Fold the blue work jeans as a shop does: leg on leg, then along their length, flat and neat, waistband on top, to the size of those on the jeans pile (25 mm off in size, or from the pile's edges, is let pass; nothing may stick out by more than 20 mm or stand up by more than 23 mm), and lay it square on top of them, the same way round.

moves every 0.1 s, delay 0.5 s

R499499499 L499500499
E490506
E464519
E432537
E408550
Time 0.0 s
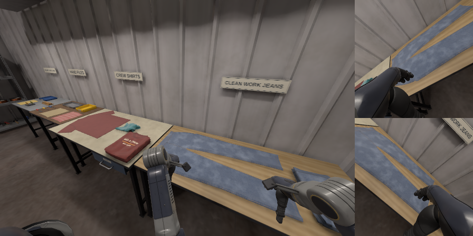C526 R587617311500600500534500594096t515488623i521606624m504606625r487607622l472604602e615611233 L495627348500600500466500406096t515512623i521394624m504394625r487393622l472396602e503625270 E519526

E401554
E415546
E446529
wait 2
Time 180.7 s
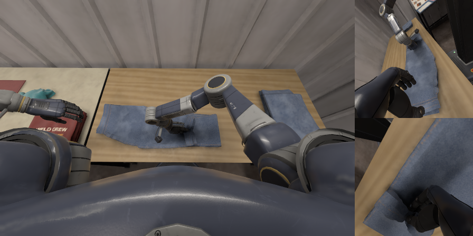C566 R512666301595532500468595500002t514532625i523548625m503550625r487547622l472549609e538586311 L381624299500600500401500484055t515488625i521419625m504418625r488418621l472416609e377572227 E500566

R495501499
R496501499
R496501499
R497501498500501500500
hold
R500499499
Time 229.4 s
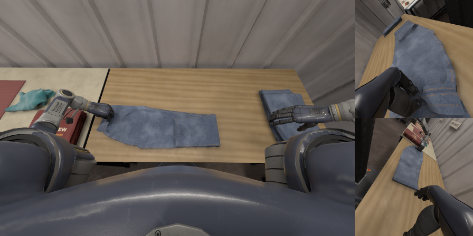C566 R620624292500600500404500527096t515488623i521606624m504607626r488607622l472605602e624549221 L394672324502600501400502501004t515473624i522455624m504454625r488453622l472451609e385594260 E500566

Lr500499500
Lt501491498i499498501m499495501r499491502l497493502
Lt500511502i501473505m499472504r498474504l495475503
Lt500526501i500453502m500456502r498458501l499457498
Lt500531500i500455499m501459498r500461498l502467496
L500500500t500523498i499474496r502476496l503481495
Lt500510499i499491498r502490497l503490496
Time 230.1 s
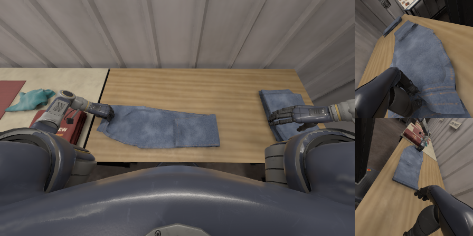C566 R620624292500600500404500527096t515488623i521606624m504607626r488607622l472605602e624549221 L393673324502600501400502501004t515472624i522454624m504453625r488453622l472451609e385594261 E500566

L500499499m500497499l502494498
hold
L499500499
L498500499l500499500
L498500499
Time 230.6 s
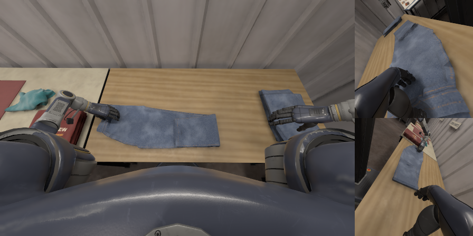C566 R620624292500600500404500527096t515488623i521606624m504607626r488607622l472605602e624549221 L393673324502600501400502501085t515504624i521403625m504404625r487403622l471405607e386594261 E500566

L498499499
L498499499
L497500499
L497500500
L498500500
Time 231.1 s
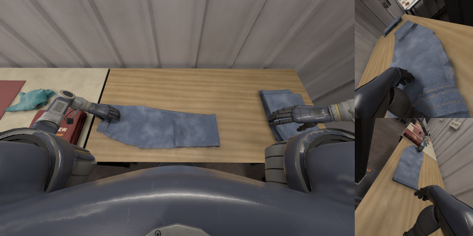C566 R620624292500600500404500527096t515488623i521606624m504607626r488607622l472605602e624549221 L393673324503600501400503501087t515504625i521402626m504403625r488402621l472402606e386594261 E500566

L498500499
L498499499
L497499499
hold
L498500499
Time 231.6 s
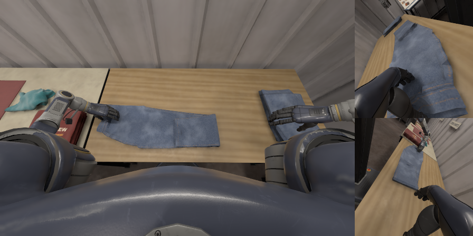C566 R620624292500600500404500527096t515488623i521606624m504607626r488607622l472605602e624549221 L391673324503600501400503501087t515504625i521402626m504403625r488402621l473403606e386594262 E500566

L497500499
hold
L498499499
L497499499
hold
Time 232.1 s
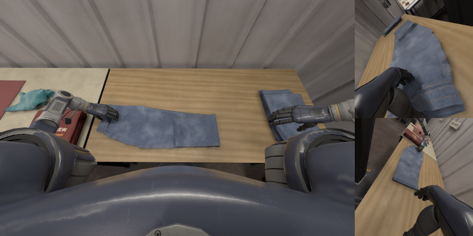C566 R620624292500600500404500527096t515488623i521606624m504607626r488607622l472605602e624549221 L390673324503600501400503501087t515504625i521402626m504403625r488402621l473403606e386594262 E500566

L498500499
L498500499
L498499499
L497499499
L497499499500500501500
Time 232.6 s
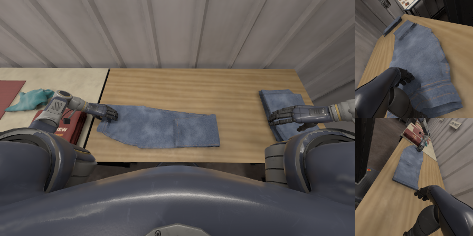C566 R620624292500600500404500527096t515488623i521606624m504607626r488607622l472605602e624549221 L389673324503600501400503501087t515504625i521402626m504403625r488402621l473403606e386593263 E500566

L498498499
hold
L499499499
L499499499
L499499499
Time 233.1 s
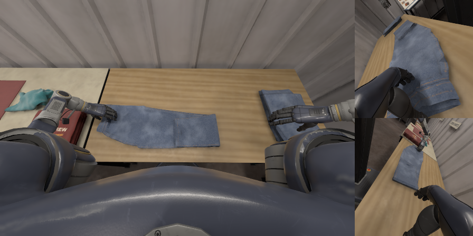C566 R620624292500600500404500527096t515488623i521606624m504607626r488607622l472605602e624549221 L388673324502600501400502501087t515504625i521402626m504403625r488402621l473403606e386593263 E500566

L499499499
hold
hold
hold
hold
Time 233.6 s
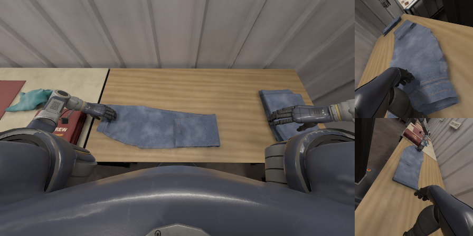C566 R620624292500600500404500527096t515488623i521606624m504607626r488607622l472605602e624549221 L387673324502600501400502501087t515504625i521402626m504403625r488402621l473403606e385593263 E500566

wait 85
L501500499
L503500499
L504500499500500499500
L504501499
L504502500
L502503500
L501504499
L500504499
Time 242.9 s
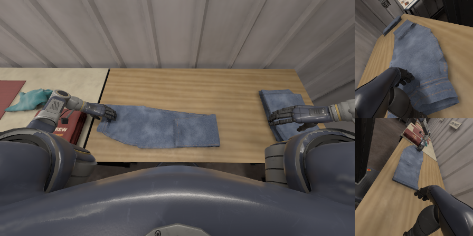C566 R620624292500600500404500527096t515488623i521606624m504607626r488607622l472605602e624549221 L388673324502600500400502501087t515504625i521402626m504403625r488402621l473403606e386593263 E500566

L500504499
L500504499
L500500499
L500499499
hold
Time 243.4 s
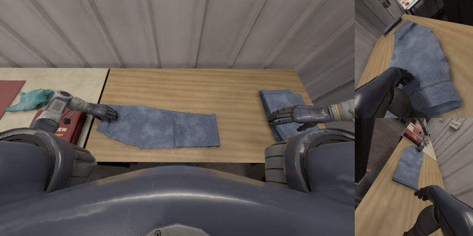C566 R620624292500600500404500527096t515488623i521606624m504607626r488607622l472605602e624549221 L389675324503600500400503501087t515504625i521402626m504403625r488402621l473403606e386594264 E500566

hold
Lm499500501
hold
hold
Li500501499
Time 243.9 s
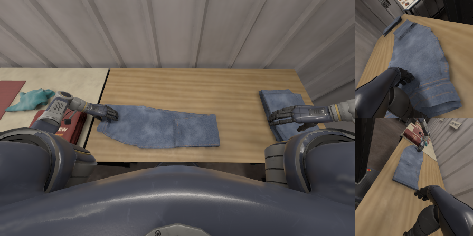C566 R620624292500600500404500527096t515488623i521606624m504607626r488607622l472605602e624549221 L389675324503600500400503501087t515504625i521402626m504403625r488402621l473403606e386594264 E500566

Lm500499500
hold
hold
Li500500501
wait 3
Li500499500
hold
hold
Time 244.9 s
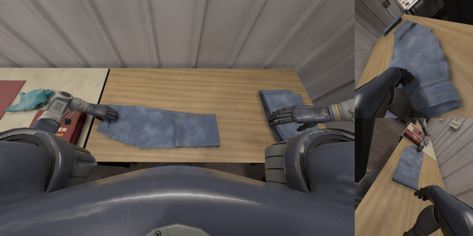C566 R620624292500600500404500527096t515488623i521606624m504607626r488607622l472605602e624549221 L389675324503600501400503501087t515504625i521403625m504403626r488402621l473403606e386594264 E500566

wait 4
Lm500499499
hold
hold
Li501500499
Lm501500500
Lm501500501
hold
hold
Li499500500
L500501499i499500501
L500502499500500499500m499500500
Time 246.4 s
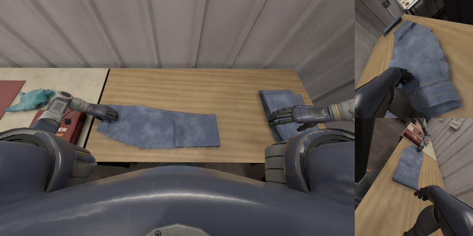C566 R620624292500600500404500527096t515488623i521606624m504607626r488607622l472605602e624549221 L389675324503600501400503501087t515504625i522402625m505402625r488402621l473403606e386594264 E500566

L500502499500501498500
L500503499500501498500
hold
L500503499
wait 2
Lt500498500m500499500
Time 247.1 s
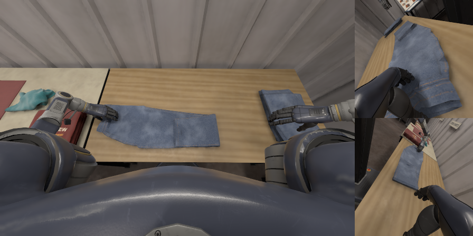C566 R620624293500600500404500527096t515488623i521606624m504607626r488607622l472605602e624549221 L389675324505600501400505501087t515505624i521403626m504403625r488402621l473403606e387594265 E500566

Li501499499
hold
L500503499t499498500
hold
L500503499500500499500
Lt499498501i500500501
Li500501501
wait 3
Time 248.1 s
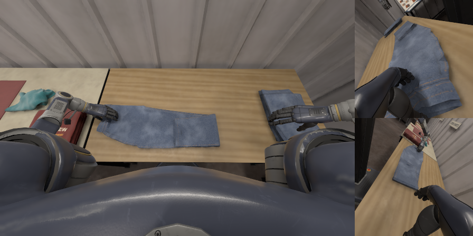C566 R620624293500600500404500527096t515488623i521606624m504607626r488607622l472605602e624549221 L389675324505600500400505501087t515504624i521402625m504402625r488402621l473403606e387594266 E500566

hold
Lt499496500i500503500m500503500r500504500l500503501
L501503499t499495500i500504500m500505500r500506500l500505502
L503503499t500495500i500504500m500505500r500506500l500505502
L503503498t500494500i500505500m500505500r500506500l499506501
L503503498t500493500i500505500m500505500r500506500l499504500
L503503498t500493500i500505500m500505500r500505500
L503503498500500499500t500492500i500505500m500505500r500505500
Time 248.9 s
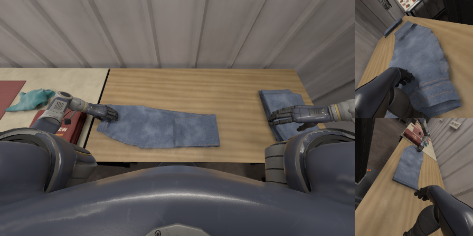C566 R620624293500600500404500527096t515488623i521606624m504607626r488607622l472605602e623549221 L389675324505600500400505501085t515504624i521404626m504403625r488405621l473407608e387594266 E500566

L503503499t500492500i500505500m500505500r500505500l499497498
L503503499500500499500t500492500i500506500m500505500r500505500l499497498
L503503499t500492501i500506500m500505501r500505500l499492498
L503503498500500499500t501492501i500506500m500505501r500505500
L503503498i500506500m500505500r500505500
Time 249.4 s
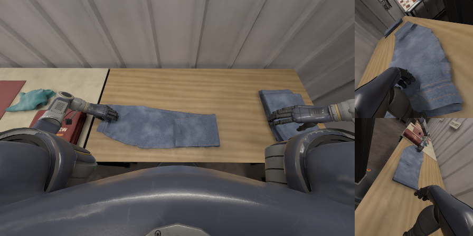C566 R620624293500600500404500527096t515488623i521606624m504607626r488607622l472605602e623549221 L391675324506600501400505501073t515498624i521410625m504410625r488415621l473417611e387595265 E500566

L503504499499500499500i500505500m500505500r500505500
L503504499499500498500i500505500m500505500r500505500
L504504498i500505500m500505500r500505500
L504504498i500505500m500505500r500505500
L504504498500500498500t500499500i500505500m500505500r500505500
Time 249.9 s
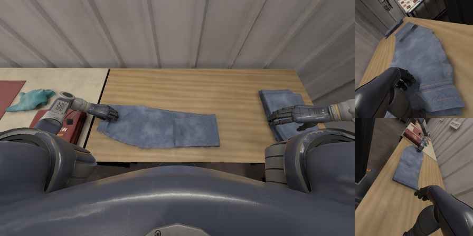C566 R620624293500600500404500527096t515488623i521606624m504607626r488607622l472605602e623549221 L392675324507600501400507501061t514492624i521417625m504417625r488423621l472410609e387596264 E500566

L504503498i500505500m500505500r500505500
L504503498500500498500i500505500m500505500r500505500
L503503498t501497500i500505500m500505500r500505500
L503503498500500498500t501497500i500505500m500505500r500505500
L504503498i500505500m500505500r500505500
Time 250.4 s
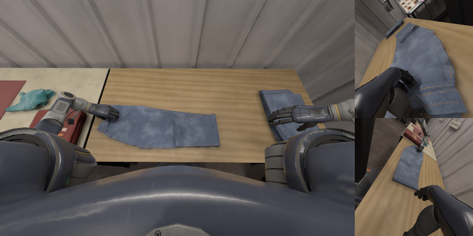C566 R620624293500600500404500527096t515488623i521606624m504607626r488607622l472605602e624549221 L394675324508600500400508501056t515493624i521423625m504423625r488430621l472409609e387596264 E500566

L504503498500500498500i500505500m500505500r500505500
L504503498500500497500i500506500m500505500r500505500
L504504498i500506500m500505500r500505500
L504503499i500506500m500506500r500505500
L504503498500500497500i500507500m500506500r500505500
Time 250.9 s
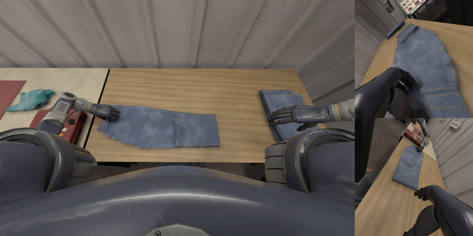C566 R620624293500600500404500527096t515488623i521606624m504607626r488607622l472605602e624549221 L395675324509600500400509501052t514496624i521429626m504430625r488438622l472409609e388597263 E500566

L504503498i500507500m500506500r500505500
L504503499i500507499m500506499r500505500
L503503499500501498500i499508499m500506499r500506500
Li499507500m500505500
Li500506499m500505500
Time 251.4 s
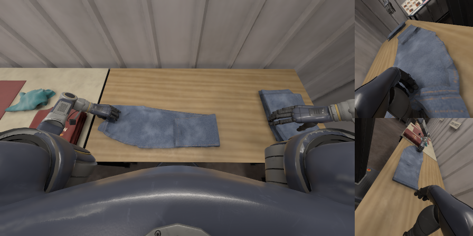C566 R620624293500600500404500527096t515488623i521606624m504607626r488607622l472605602e624549221 L397675324512599501401512501043t514496624i521438626m504438626r488446622l472409609e388597263 E500566

Li500507498m500505500
Lm500505500
Lm500505499
Lt500488500m500502499
L500503498t501481499i499505498m500503498l501501500
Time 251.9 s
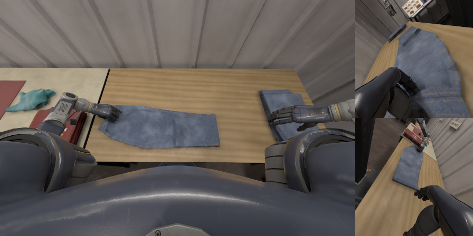C566 R620624293500600500404500527096t515488623i521606624m504607626r488607622l472605602e624549221 L398675324513599501401513502034t515495624i521447626m504446625r488452622l472409609e388597264 E500566

Lt501475498i499508497m500504498
Lt501479497i499509496m500506498l500501500
Lt501483497i499509496m501506498l500502501
Lt502485497
hold
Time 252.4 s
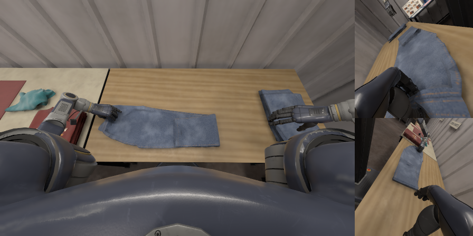C566 R620624293500600500404500527096t515488623i521606624m504607626r488607622l472605602e623549221 L398675324513599501401513502025t515491624i521452625m504451625r488453622l472409609e388597264 E500566

Lt502485497l500499500
hold
hold
L500499499499499500500
L500496499499499501500t502485497
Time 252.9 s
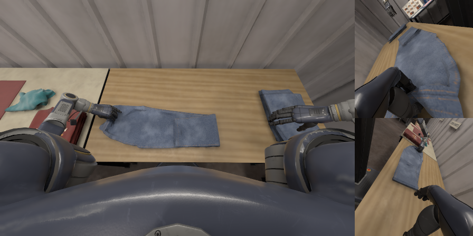C566 R620624293500600500404500527096t515488623i521606624m504607626r488607622l472605602e624549221 L398675324514599501401514502010t515478623i520454624m505454625r488453622l472412610e388598263 E500566

L501492499500499502500
L502489499500499503500
L502487498500500503500t502486497
L503485499500500503500
L504484499500500503500
L505485499500500503500
L506485499500500504500
